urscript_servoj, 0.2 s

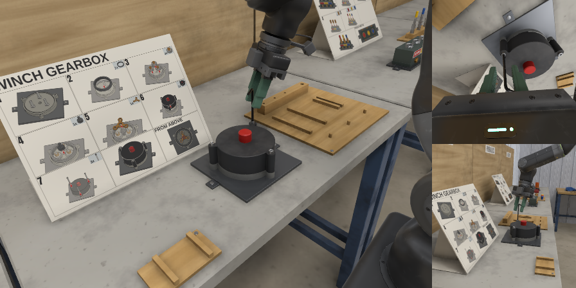R joints 14 25 90 22 61 -83, 507 -95 128, 18 29 -94, -86 50 -1, 29. Torso joints 470. Camera 85 465 464, 59 -59 -55, -73 -68 -6
servoj([0.2366, 0.4323, 1.5626, 0.3810, 1.0676, -1.4535])
rq_move(189)
set_torso([0.470])

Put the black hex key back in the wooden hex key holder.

servoj([0.2685, 0.3999, 1.6361, 0.4872, 0.9363, -1.3363])
